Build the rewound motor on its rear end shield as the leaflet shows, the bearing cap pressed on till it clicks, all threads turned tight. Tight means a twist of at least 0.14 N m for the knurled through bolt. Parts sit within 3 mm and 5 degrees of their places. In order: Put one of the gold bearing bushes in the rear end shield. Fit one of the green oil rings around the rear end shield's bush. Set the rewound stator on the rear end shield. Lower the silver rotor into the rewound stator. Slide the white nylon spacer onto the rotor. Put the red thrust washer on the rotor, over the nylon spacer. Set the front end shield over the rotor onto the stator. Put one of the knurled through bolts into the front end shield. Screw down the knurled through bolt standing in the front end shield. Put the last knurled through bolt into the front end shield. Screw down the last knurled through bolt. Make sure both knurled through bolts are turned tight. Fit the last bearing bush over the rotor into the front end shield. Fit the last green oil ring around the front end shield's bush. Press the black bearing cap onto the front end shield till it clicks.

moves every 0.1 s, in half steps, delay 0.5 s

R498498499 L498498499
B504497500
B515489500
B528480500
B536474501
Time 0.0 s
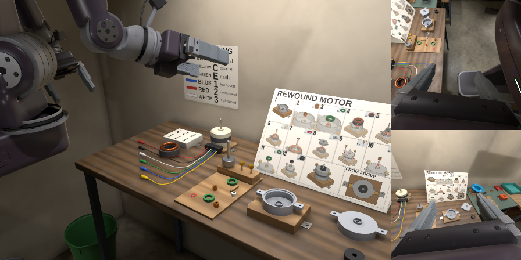C522 R514534423582535546557462427094e438451395 L416562473552573456427510432094e370456477

L517504507 B538474501
B532478501
B520486500
hold
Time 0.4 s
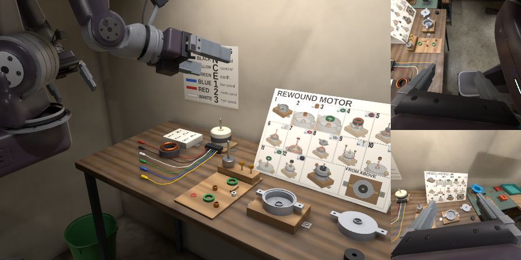C522 R518533424582535546557462427094e445451397 L421561474552573456427511432094e377456479

hold
hold
R502500501
hold
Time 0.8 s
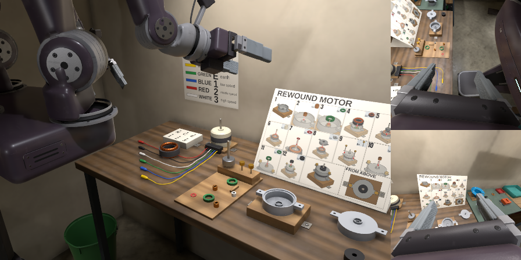C522 R539536431581536546558463428094e461451402 L441562481551574456427509432094e392456484

hold
hold
hold
hold
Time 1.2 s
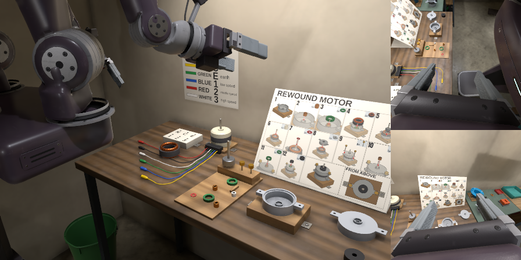C522 R534533429582535546557462427094e460451402 L437561480552573456427511432094e392456484

R494516510490500502500 L488490514502488501500
R493540526476498506460 L485486532502476504500
R492562536470494511460 L483490544500468506500
R489578540467492514460 L483496546500466506500
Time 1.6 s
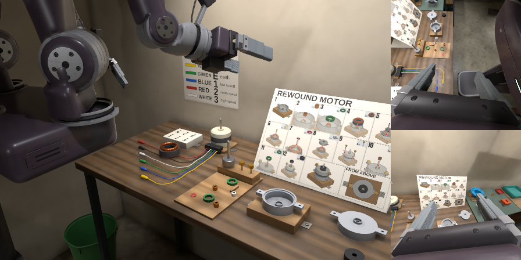C522 R537534430581536546558462427094e461451402 L439562480551574456427510432094e392456484

R486586543466490515477 L480500547500464506500
R486588543469488518500 L478504547500464506500
R486586541473486522500 L478504547500464506500e483498493
R484584539476486527500 L478506547500464506500e484500491
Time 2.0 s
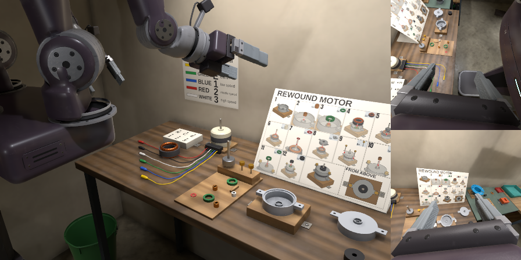C522 R535542435579545542560455434056e464453405 L436560486556575464438509422094e388454482

R484582536481488531500 L477506544500464506500e487500494
R484578536484492534500 L476506546499464507500e491498498
R484578534484494534500 L476508546499466507500e492500501
R484578534484494534500 L476508546500466506500
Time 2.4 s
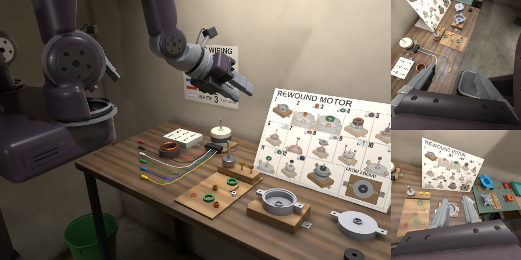C522 R533561444568564536572451451033e476459415 L432560496560577480461507408094e384454481

R484578534482494532500 L476508546499464504500
R484576534481494531500 L476510546498464506500
R482578532479494533500 L475510544498464506500
R484580534479494533500 L475510544498464506500
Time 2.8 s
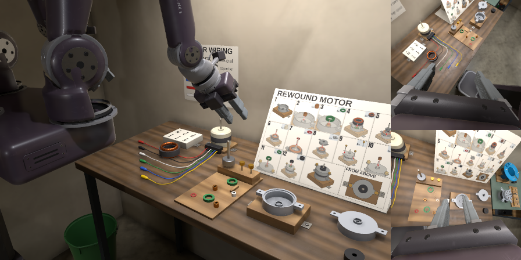C522 R530579453548582530585464462033e485466425 L427562506560580495486505401094e381454481

R485580532479496530500 L475512544498464506500
R484578531478496528500 L473512543498464506500
R486570525480496523500 L473512543496464505500
R490556518486498517500 L473514543496464505500
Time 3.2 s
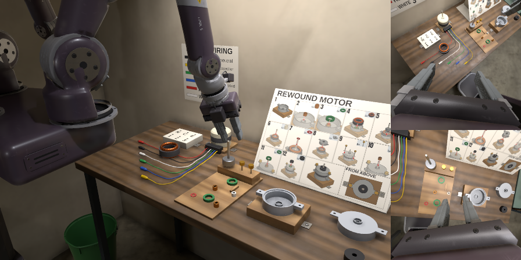C522 R527597460525595518593481470033e494477436 L422564516557582510512503401094e380455482

R492530509 L472516542496464505500
R496508502500500503500 L473518540497466503500
L475522534497470503500
L481524528497474503500
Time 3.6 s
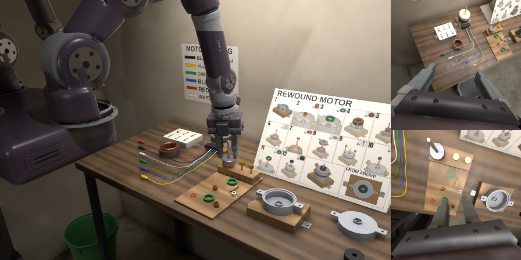C522 R525614467504600503597497474033e501493447 L417567526549584522538501408094e380456485

L488516516
L496506505502496501500
hold
hold
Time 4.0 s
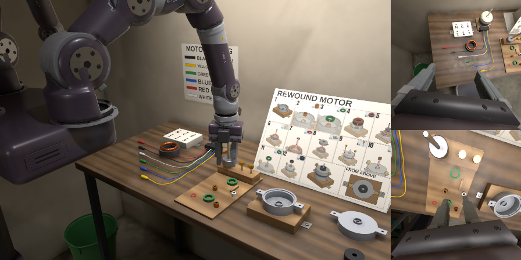C522 R524618469500600500597500475033e502498449 L412571534542586529558500418094e381458488

L498496499500500500500
L498498499
hold
R498498499
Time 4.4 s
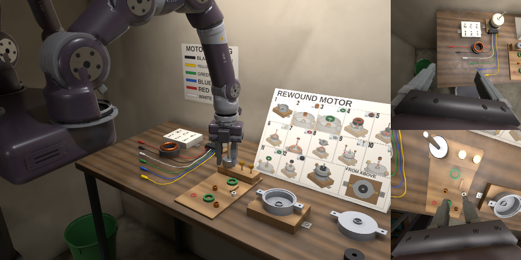C522 R524618469500600500597500475033e502498449 L411574538538587533565500424094e381461491

hold
hold
R487508499510502498500
R479520503521504494500
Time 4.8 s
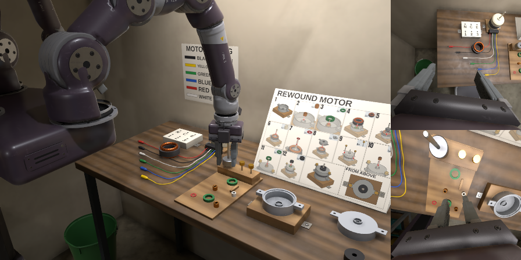C522 R524618469500600500597500475033e502498449 L411574538538587532565500424094e381461491

R477526501525506493500
R482528500524506491500
R479530500524506491500
R473534500525506493500
R470534501527506494500
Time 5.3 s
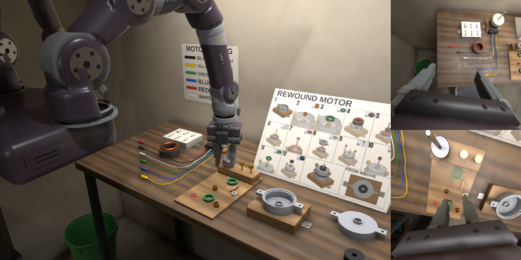C522 R522620469502600508596500473033e502498448 L411574538538587532565500424094e381461491

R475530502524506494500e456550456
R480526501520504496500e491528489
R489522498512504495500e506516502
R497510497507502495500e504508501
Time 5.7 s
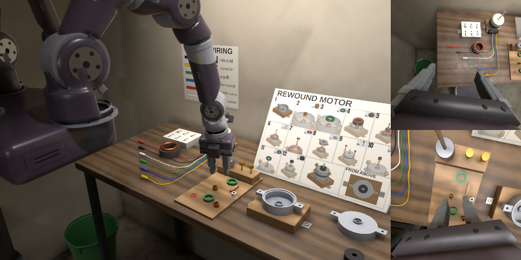C522 R518626470508597522595499469033e494505440 L411574538538587532565500424094e381461491

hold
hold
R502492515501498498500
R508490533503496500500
